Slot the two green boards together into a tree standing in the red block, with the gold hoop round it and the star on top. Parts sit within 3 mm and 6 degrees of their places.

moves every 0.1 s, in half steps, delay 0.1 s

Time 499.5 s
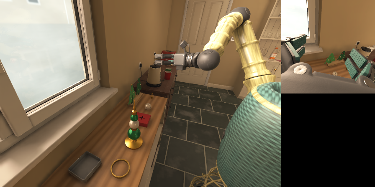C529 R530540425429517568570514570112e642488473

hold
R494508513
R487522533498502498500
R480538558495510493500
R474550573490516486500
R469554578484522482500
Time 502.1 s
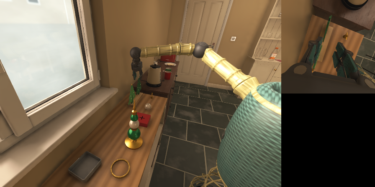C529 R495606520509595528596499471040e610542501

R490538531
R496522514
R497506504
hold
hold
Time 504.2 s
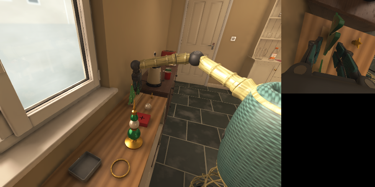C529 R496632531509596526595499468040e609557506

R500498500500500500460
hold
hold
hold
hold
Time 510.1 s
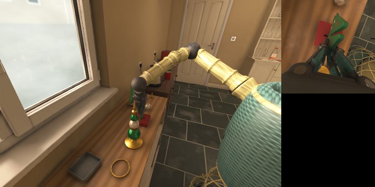C529 R504630433508596527596500471005e591539487

hold
hold
hold
R500500500500500500534
hold
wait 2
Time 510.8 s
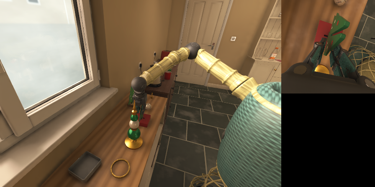C529 R504630433508596526596500471040e591539487

hold
hold
hold
hold
R497476494
R496450485
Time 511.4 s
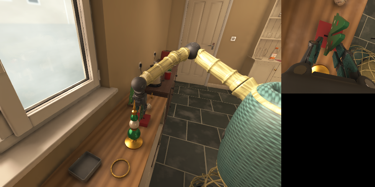C529 R504629433508596526596500471040e591539487

R493424479
R491412481
R480412499502502500500e504464482
R471422522504502499500e502474486
R463444551504502499500e501484490
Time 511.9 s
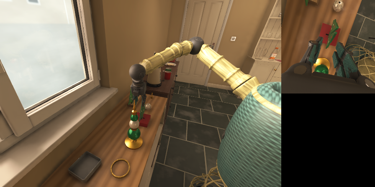C529 R500607432509596528596500471040e592529483

R456462573506502499500e501496496
R453478588506500499500e496506501
R453492594506500499500e494512503
R455502595508502499500e490516503
R457510595508502499500
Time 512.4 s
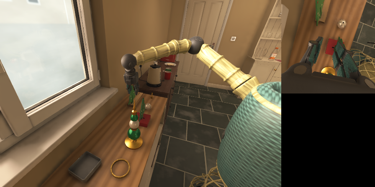C529 R488602454511594532595500469040e591531483

R459516593508500499500
R465524592508500499500
R473532581
R481538566506500501500
R492538543
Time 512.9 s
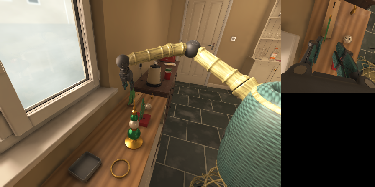C529 R479608477512592536595500468040e588537484

R499532524
R501516510502500500500
hold
R500500498
hold
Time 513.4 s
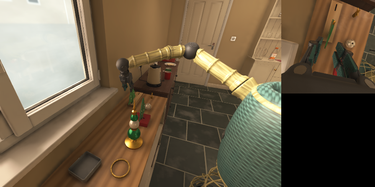C529 R479612480512592538595500468040e588539485

hold
hold
R500500500
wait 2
R505528511
R509556523
R512576532
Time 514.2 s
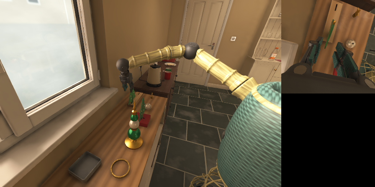C529 R480616481512592538595500468040e588542486

R512576532
R509560523
R506540515e502530514
R503520508e501518508
hold
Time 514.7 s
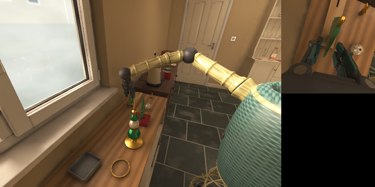C529 R482632488512592538595500468040e589549490

hold
R500498498500500500460
hold
hold
R500498498
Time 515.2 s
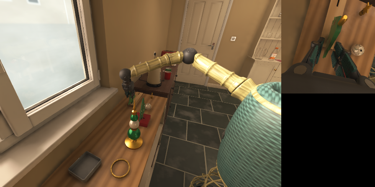C529 R482633488512592538595500468009e589549490

hold
hold
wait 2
R500478500
R500456500
R500434498500498500500
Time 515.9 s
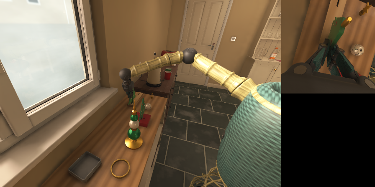C529 R482630488512592538595500468005e590547490

R503424494500492498500
R508424489500480498500
R513430482500470500500
R517438476500464500500
R518446474500462500500
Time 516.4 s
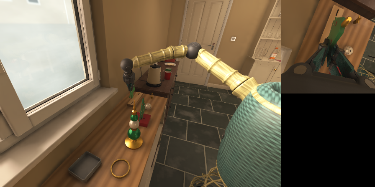C529 R484611485506592539599500485005e597536491

R520454470500462500500
R522456469500462500500
R525456465498462500500
R525456463498464500500
R525462463500464500500e542488518
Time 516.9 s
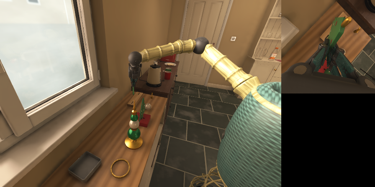C529 R490598477491592539598501521005e609529494

R525462463500462500500
R528464461498462498500
R530464460498462500500
R528466457498462500500
R530468460498462500500
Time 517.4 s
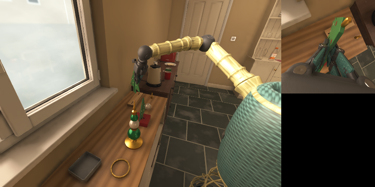C529 R497588467478592534585501553005e620526498

R530470460500462500500
R530468460500462500500
R530468458498462500500
R528470455498464500500
R530472456498464500500e526508514
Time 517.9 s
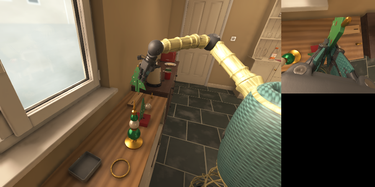C529 R505580456467592524561501580005e629525502

R530472456500462498500
R530474456500464498500
R530476456498468500500
R530488460498476500500
R527500465498486500500
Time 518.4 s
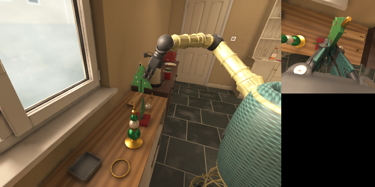C529 R514573444462592512533501595005e636526504

R515516478
R505524491500498500500
R500520498
hold
hold
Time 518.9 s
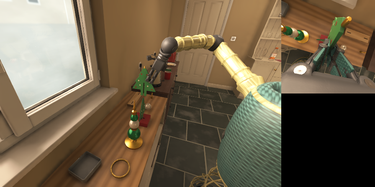C529 R517577440462592510528501596005e636527505

hold
R498514502
R498530502
R500532502
R500524500e497516508
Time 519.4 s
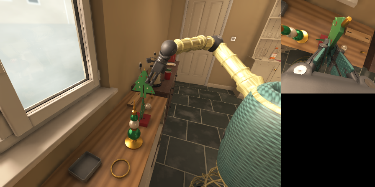C529 R516582441462592510528501596005e636529506

R502528498
R500540498
R500552498
R502560498
R502562498500500502500
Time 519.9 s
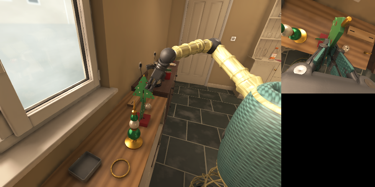C529 R517594440462592510528501596005e634534507

R500558498
R500546500e491524507
R500532498e493518505
R502516498e496510501
hold
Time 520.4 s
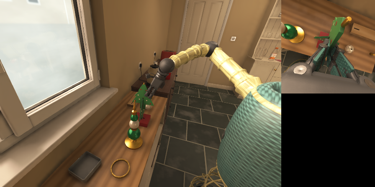C529 R517605440461591510528501596005e632539509

R500498500
hold
hold
hold
R500502498
R500506500
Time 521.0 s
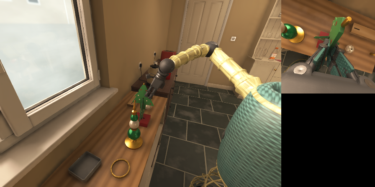C529 R517605440461591510528501596005e633539509

R498508500
R498510500
R500512500
R500512500
R500510500
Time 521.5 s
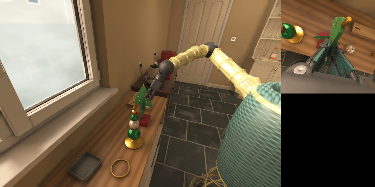C529 R516608441461591510528501596005e632540510

R500510498
hold
hold
hold
R500514500
